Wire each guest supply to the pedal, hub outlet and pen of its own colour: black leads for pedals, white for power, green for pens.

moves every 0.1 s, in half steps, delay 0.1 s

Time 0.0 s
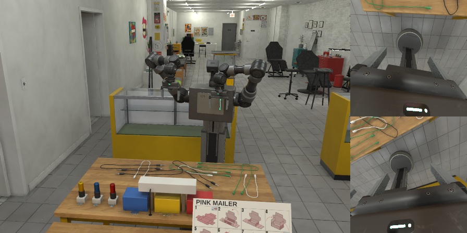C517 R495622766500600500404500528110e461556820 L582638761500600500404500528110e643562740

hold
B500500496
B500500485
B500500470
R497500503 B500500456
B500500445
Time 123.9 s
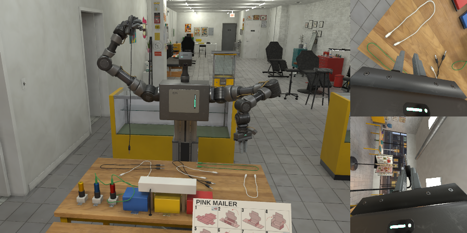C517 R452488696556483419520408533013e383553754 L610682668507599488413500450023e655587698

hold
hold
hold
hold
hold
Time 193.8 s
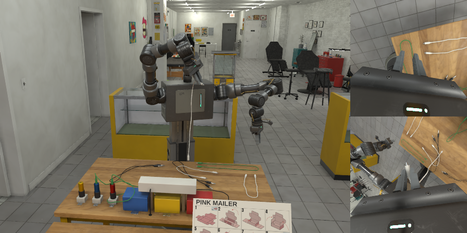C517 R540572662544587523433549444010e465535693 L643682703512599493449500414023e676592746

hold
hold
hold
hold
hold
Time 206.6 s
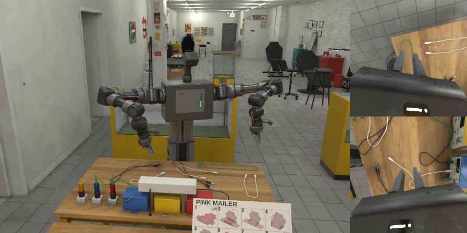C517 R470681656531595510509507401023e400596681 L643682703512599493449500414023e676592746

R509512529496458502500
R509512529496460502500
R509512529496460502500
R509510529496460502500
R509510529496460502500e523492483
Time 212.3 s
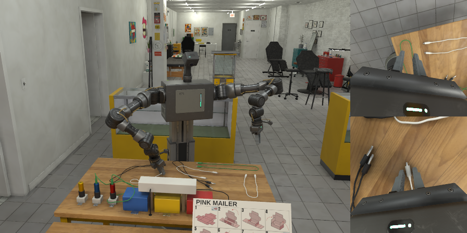C517 R483729686531591528567500426011e413628672 L643682703512599493449500414023e676592745

hold
hold
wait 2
R500492500
R501484497
R500470491500504500500
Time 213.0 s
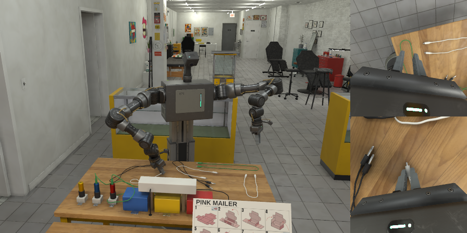C517 R483728686531591528567500426010e412628672 L643682703512599493449500414023e676592745

R500458485502508499500
R499444474500512500500
R497438464500518500500
R497442455500526500500
R496450453500532500500
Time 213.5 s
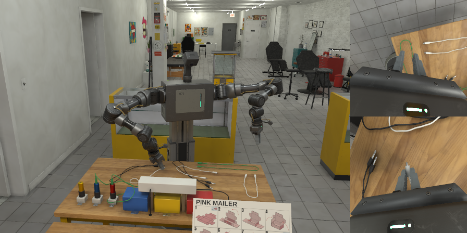C517 R483716680534591525559500419010e409621673 L643682703512599493449500414023e676592745

R499464454500536500500
R499476459500538500500e482482513
R499482459500540500500
R499484459500542500500
R498484461498542501500
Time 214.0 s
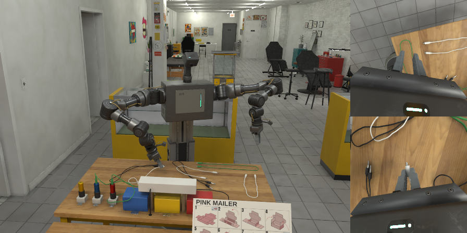C517 R482708668540591511526500404010e402615677 L643682703512599493449500414023e676592746

R498486461498542501500
R498484461500542500500
R497484460500540500500
R495484460500540500500
R495484460500542500500
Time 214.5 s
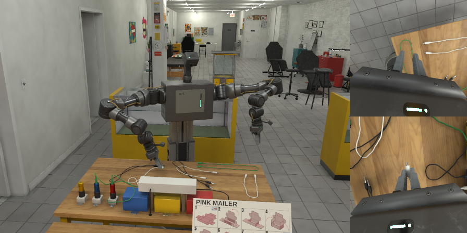C517 R481704659541591498494500400010e400615679 L643682703512599493449500414023e676592746

R496486462501542502500
R496484462499542503500e506486493
R495484460498540501500
R495484460500540500500
R495486460500542500500
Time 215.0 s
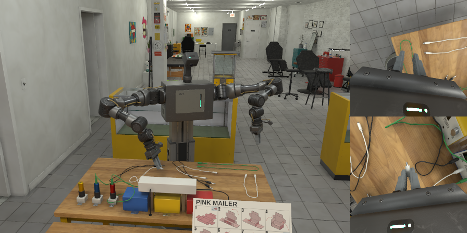C517 R480700648537591482456500410010e401612679 L643682703512599493449500414023e676592746

R495484460500542500500
R494484463500540500500
R494484463501540502500
R494484463501542502500
R494484463501542502500
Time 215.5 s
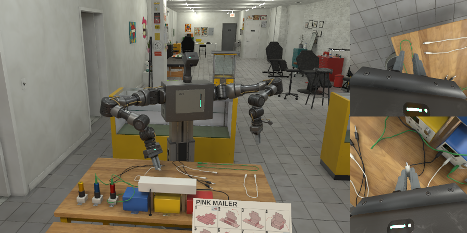C517 R479696639529591472429500429010e403611677 L643682703512599493449500414023e676592746

R494484463500542500500e525484482
R494484463500540500500e528478480
R492484464500540500500e528482480
R492486464501542502500
R492484464501542502500
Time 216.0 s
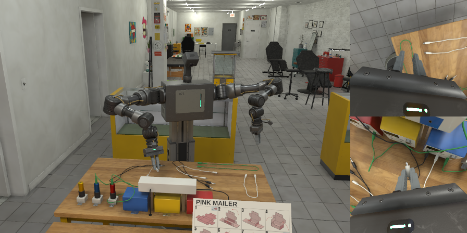C517 R477692629515592463407501462010e411606671 L643682703512599493449500414023e676592745

R493486461498542501500
R493490461498538501500
R493496459500536500500
R492506453500532500500
R492514449500528500500
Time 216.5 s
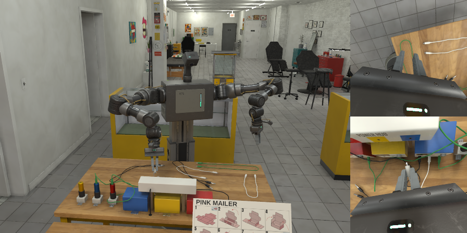C517 R475691619503592460400500494010e420605666 L643682703512599493449500414023e676592745

R493520451501524502500e536506483
R494520457500518500500e529504487
R494516468500512500500e520506491
R497508479500508500500
R499506492
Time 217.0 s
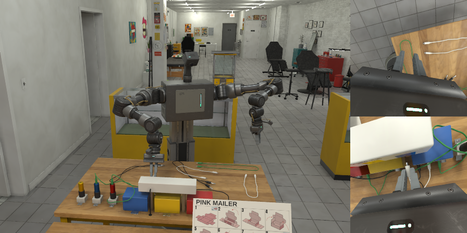C517 R474695609496592461400500509010e427607662 L643682703512599493449500414023e676592745

hold
hold
hold
R498498490
R497498484
R497500484
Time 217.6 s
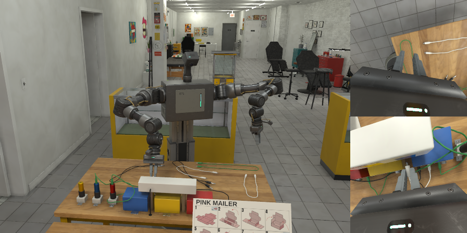C517 R473695607496592461400500509010e427607662 L643682703512599493449500414023e676592745

R499500487
R500500489
R500498489
R500498489
R499498487
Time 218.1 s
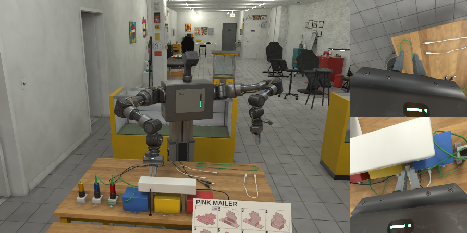C517 R473695605496592462400500509010e428608662 L643682703512599493449500414023e676592745

hold
hold
R499500492
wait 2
R499500487
R498500481
R497500479
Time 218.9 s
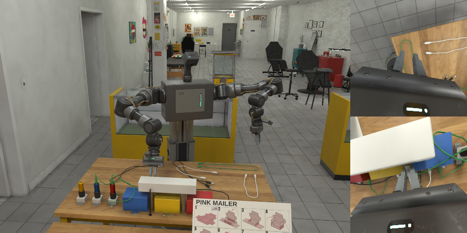C517 R473695604496593462400500509010e429608661 L643682703512599493449500414023e676592745

R498500477
R497500479
hold
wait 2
R497500479
R496500477
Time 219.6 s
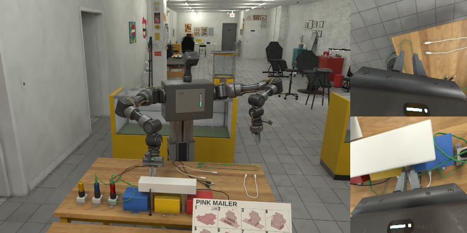C517 R473695603496593463400500509010e430608661 L643682704512599492449500414023e676592745

hold
hold
R498500486
R499500494
R499500498
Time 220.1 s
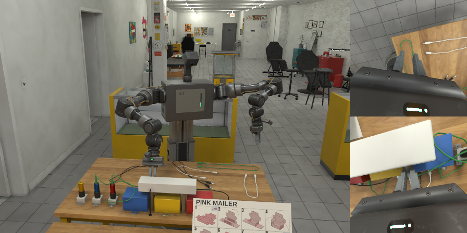C517 R473695603496593463400500509010e430608661 L643682703512599493449500414023e676592745

R499498503
R500498504
hold
hold
R502498504500500500513
hold
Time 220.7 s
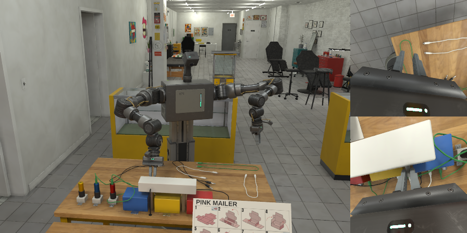C517 R473695603496592461400500509010e429608662 L643682703512599493449500414023e676592745

hold
hold
hold
hold
R499496503
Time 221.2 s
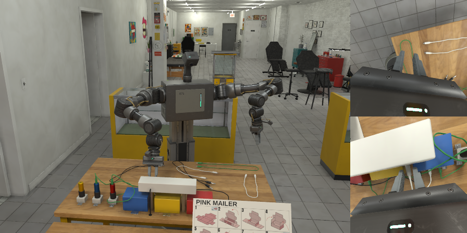C517 R473695603496592461400500509023e429608662 L643682703512599493449500414023e676592745

R500488511
R502476519
R508470527500500500497
R520468530
R536472530498498501495e517478494
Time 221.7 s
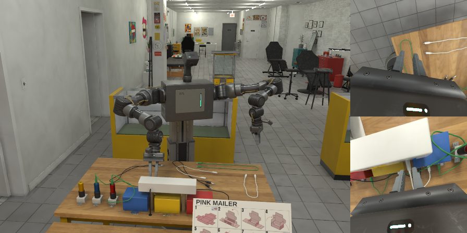C517 R475690608496592461400500509020e427605662 L643682703512599493449500414023e676592745

R558482526497496499500e533480490
R573494522497496499495
R583512513498496501500
R586522505498494501500
R585536499498494501500
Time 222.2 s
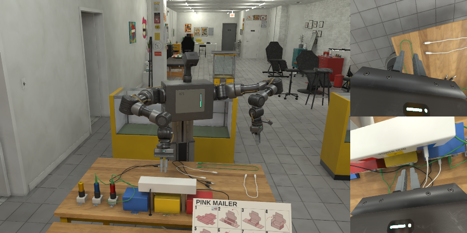C517 R490689612498591459400500506010e436603659 L643682703512599493449500414023e676592746

R583542493497496499496
R579546490499496498500
R574546488500496500495e574532488
R562546483500496500500e567526494
R552546479500496500500
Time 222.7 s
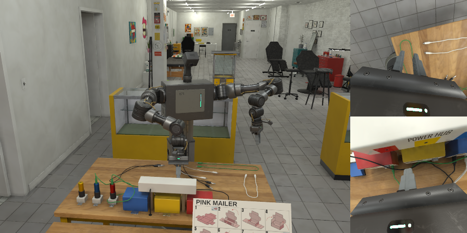C517 R511701610499591458400500502000e459612655 L643682703512599493449500414023e676592745

R533542472
R522540470
R512538473
R505536478
R502534486
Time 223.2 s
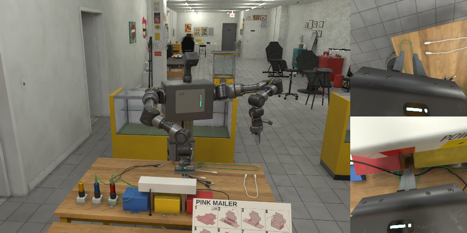C517 R517710603500591458400500501000e467619655 L643682703512599493449500414023e676592746

R500536496
R500538504
R500538509
R500538515e496536506
R501540522502500499500
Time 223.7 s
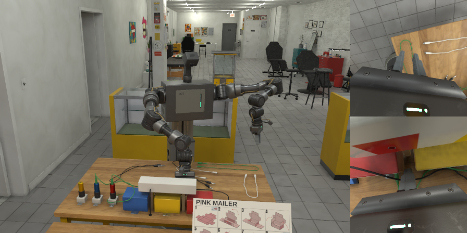C517 R517719603500591458400500501000e469626656 L643682703512599493449500414023e676592746

R496538526506498499500
R495534528511498500500
R490526531515496500500
R484520533518492501500
R475512533518490501500
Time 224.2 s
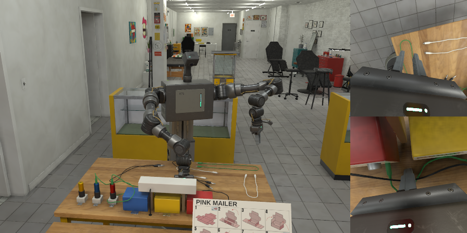C517 R516728610501594466400500499000e468632657 L643682703512599493449500414023e676592745

R471508537521490502500
R469504538521488502500
R467502539521488502500
R465502540519488503500
R465502538519488503500e475488498
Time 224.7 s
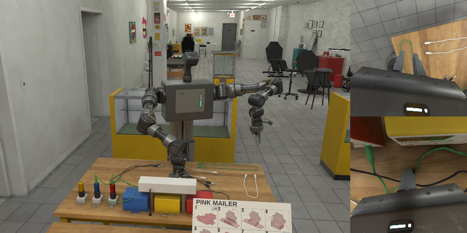C517 R508729620502599483401500488000e460632657 L643682703512599493449500414023e676592745

R465502538519486503500
R466500535519486503500
R471498533515486504500
R476492524511488504500
R485482516505490502500
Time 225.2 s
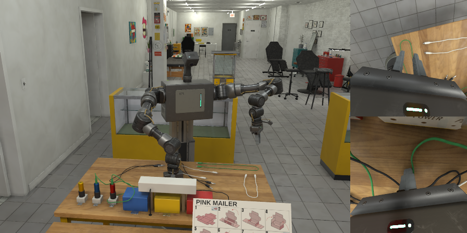C517 R501729628501600496403500477000e455630657 L643682703512599493449500414023e676592745

R494470507500492500500
R501460502497494497500
R504458498495494498500
R505464496495494498500
R503476497496496500500
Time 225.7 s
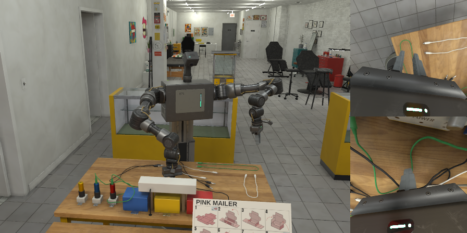C517 R500720629502600494404500471000e450624657 L643682703512599493449500414023e676592745

hold
R500496500
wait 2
R500500500
R498502501500502500520
R496506502502506499500
R494514505504512500500
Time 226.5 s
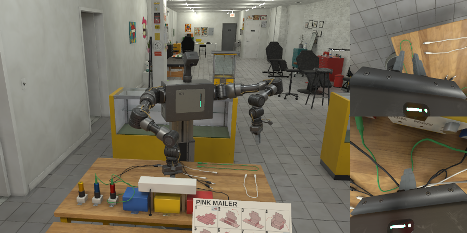C517 R500719629502600494404500471000e450623657 L643682703512599493449500414023e676592745

R492522506504516500500
R491528509505518502500
R491532509505518502500e505516502
R493532508505516502500
R494528505504510500500
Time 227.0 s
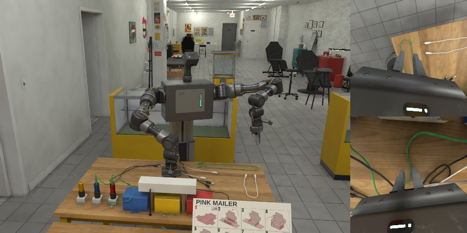C517 R498725631500600498401500484020e451628657 L643682703512599493449500414023e676592746

R497522503502506499500
R498514501
R500508500500502500500
hold
hold
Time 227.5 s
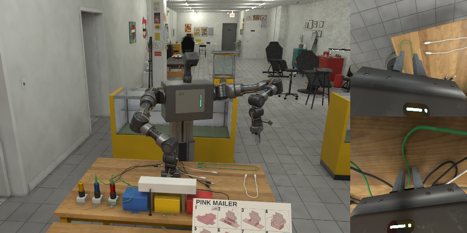C517 R497730631500600499401500489020e452630657 L643682703512599493449500414023e676592746

hold
R498500501500500500490
R498500501500500500490
R500500500500500500490
R501500502500500500491
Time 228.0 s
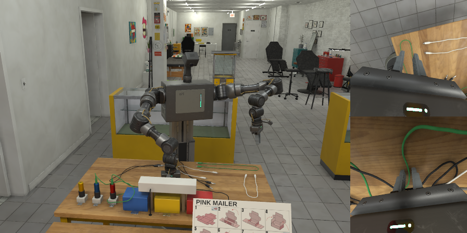C517 R497730631500600500401500489010e451630658 L643682703512599493449500414023e676592746

R501500502500500500495
hold
hold
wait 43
R501498502
R502496505
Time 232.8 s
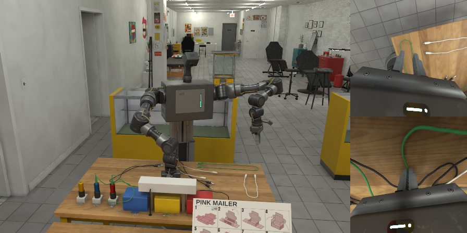C517 R498730631500600500401500489003e451630658 L643682703512599493449500414023e676592746

R506496513
R510494522
R513496529
R516498535
R515500537
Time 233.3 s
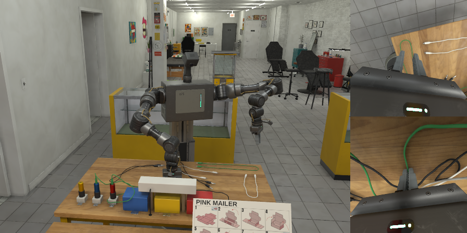C517 R500729637500600499401500489003e451630658 L643682703512599493449500414023e676592746

R516502535
R513504529
R509504520
R505500511500500500520
hold
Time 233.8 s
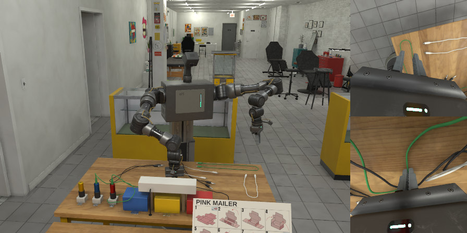C517 R503729643500600499401500489003e451632658 L643682703512599493449500414023e676592746

hold
R500500500
hold
hold
R499498498499498498500
R499496494495498498500
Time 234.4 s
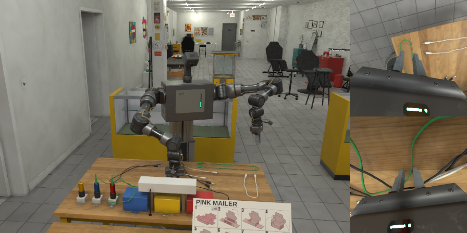C517 R503729643500600499401500489023e451632658 L643682703512599493449500414023e676592746

R498488486487496499500
R497480479479494498500
R497470473473490495500e471474500
R498460470468486493500
R504448474468482493500
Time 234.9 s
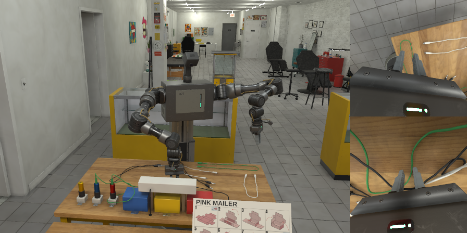C517 R503725639503599484401501483023e446627658 L643682703512599493449500414023e676592746

R509438481471478494500
R514434487478476495500
R518434492485474496500
R516444497492478497500
R511460500495484498500
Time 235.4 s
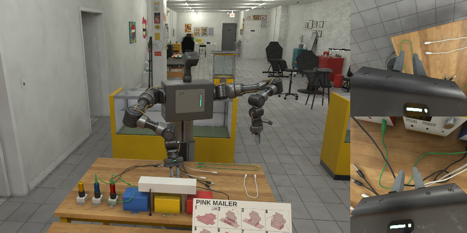C517 R506709635513593466407500464023e440619658 L643682703512599493449500414023e676592746

R507476501497490499500e497478499
Re502488499
hold
hold
hold
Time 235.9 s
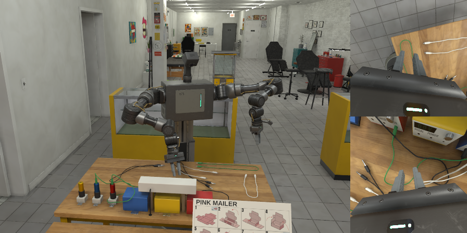C517 R507705635516593466409500458023e439617658 L643682703512599493449500414023e676592746

hold
hold
hold
hold
R504498505500498500500
R510498508502494499500
